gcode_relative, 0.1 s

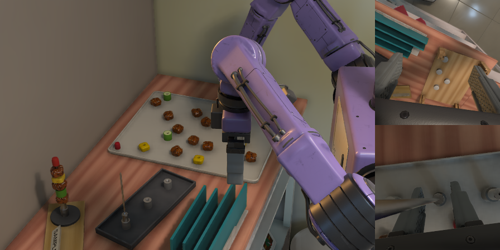R 354 -582 52, -10 -54 -84, -98 18 0, 37. L 342 165 402, 0 0 -100, 0 100 0, 94. Base. Camera 313 1070 1089, 11 -82 -56, -99 -11 -3

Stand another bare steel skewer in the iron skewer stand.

T1 G91 G1 X0.0 Y0.0 Z0.0 A0.0 B0.0 C0.0 S0.3
